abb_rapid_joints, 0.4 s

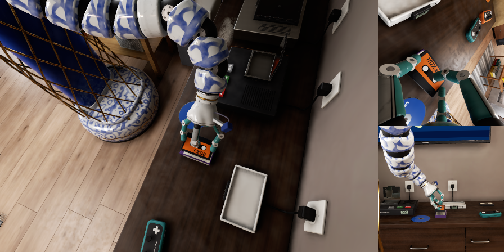R joints -14 13 2 14 -39 -34 158, 774 -306 82, -3 -67 -74, -88 -34 33, 64, tips 0 -53 148, -7 -4 132, -50 32 147. Torso joints 594. Camera 885 -459 656, -25 33 -91, 93 35 -13
MoveAbsJ [-13.7,13.0,2.0,13.6,-38.5,-33.8,158.3], vmax, fine, tool0;
g_MoveTo 64.1;
Set_thumb [0.0,-53.0,147.7];
Set_index [-7.0,-4.1,132.1];
Set_middle [-49.8,31.9,146.5];
Set_torso [593.8];

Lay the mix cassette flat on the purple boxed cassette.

MoveAbsJ [-13.2,13.2,1.9,12.4,-38.3,-32.7,160.7], vmax, fine, tool0;
g_MoveTo 48.7;
Set_thumb [0.0,-41.9,147.1];
Set_index [-7.1,-4.3,132.5];
Set_middle [-40.4,19.2,146.2];
